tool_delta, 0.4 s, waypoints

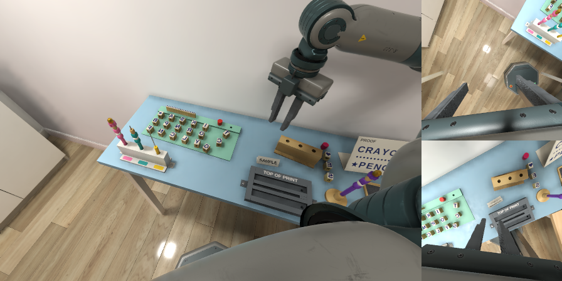R 203 384 360, -1 100 0, 63 0 -78, 32. L -556 252 114, 0 100 0, 94 0 35, 128. Base. Camera 642, 0 80 60, 100 0 0

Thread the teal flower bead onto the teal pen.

R604603499499501527500 L500500500500500500500 B500500500
